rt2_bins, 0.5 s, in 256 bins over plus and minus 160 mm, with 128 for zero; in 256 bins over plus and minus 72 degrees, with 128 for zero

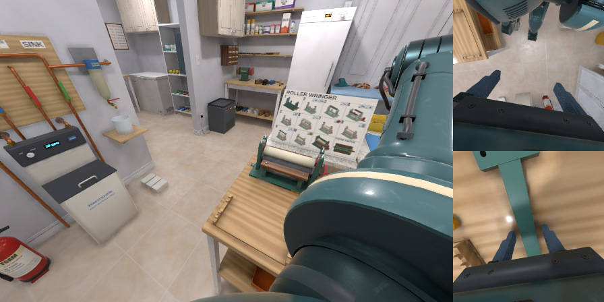R 45 -472 12, 0 0 -100, -93 -36 0, 54. L 261 124 447, 0 0 -100, 0 100 0, 110. Base. Head -39 34. Camera 99 -55 540, 64 -51 -57, -62 -78 0

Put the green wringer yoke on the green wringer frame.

0 128 128 128 128 128 128 206 128 128 128 128 128 128 0 128 128 128 128 128
